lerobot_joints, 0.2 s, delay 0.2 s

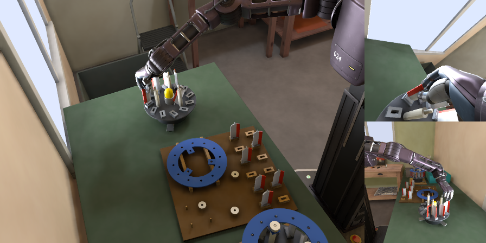R joints 88 33 -118 51 66 -62 94, 645 -362 1009, 2 -1 -100, 48 -88 2, 1, tips 13 33 105, 20 47 105, 6 46 106, -9 35 49, -18 34 45. Torso joints 796. Base. Camera 781 607 1853, -17 -66 -73, -94 34 -9
{"j1.pos": 87.6, "j2.pos": 33.5, "j3.pos": -117.8, "j4.pos": 50.5, "j5.pos": 65.7, "j6.pos": -62.2, "j7.pos": 94.4, "grip.pos": 1, "thumb_x.pos": 13.2, "thumb_y.pos": 32.7, "thumb_z.pos": 105.0, "index_x.pos": 20.4, "index_y.pos": 46.8, "index_z.pos": 105.2, "middle_x.pos": 5.5, "middle_y.pos": 45.6, "middle_z.pos": 105.8, "ring_x.pos": -8.7, "ring_y.pos": 35.4, "ring_z.pos": 49.5, "little_x.pos": -18.1, "little_y.pos": 34.2, "little_z.pos": 45.0, "t1.pos": 796.3, "forward.pos": 0.0, "left.pos": 0.0, "turn_left.pos": 0.0}

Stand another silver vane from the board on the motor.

{"j1.pos": 86.4, "j2.pos": 33.0, "j3.pos": -117.6, "j4.pos": 49.4, "j5.pos": 65.4, "j6.pos": -61.4, "j7.pos": 94.5, "grip.pos": 0, "thumb_x.pos": 13.3, "thumb_y.pos": 39.7, "thumb_z.pos": 102.7, "index_x.pos": 19.5, "index_y.pos": 43.9, "index_z.pos": 104.4, "middle_x.pos": 5.1, "middle_y.pos": 41.9, "middle_z.pos": 104.1, "ring_x.pos": -8.8, "ring_y.pos": 35.6, "ring_z.pos": 49.1, "little_x.pos": -17.7, "little_y.pos": 33.7, "little_z.pos": 45.5, "t1.pos": 796.3, "forward.pos": 0.0, "left.pos": 0.0, "turn_left.pos": 0.0}
